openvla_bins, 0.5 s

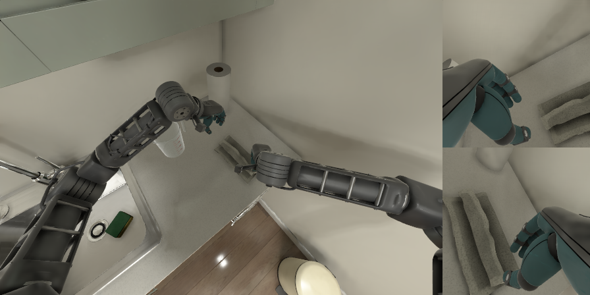R 127 62 589, 1 53 85, 14 -84 52, 30, tips 15 24 124, 21 69 125, 4 69 125, -13 70 121. L -25 -79 572, 4 48 88, -67 66 -33, 40, tips 15 -19 125, 21 -74 125, 4 -74 125, -12 -75 121. Base. Head 8 58. Camera 1526, 0 -53 -85

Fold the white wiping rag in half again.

129 130 132 128 91 68 79 128 128 128 128 128 128 128 128 128 128 128 128 103 131 109 135 110 90 106 128 128 128 128 128 128 128 128 128 128 128 128 128 128 128 128 128
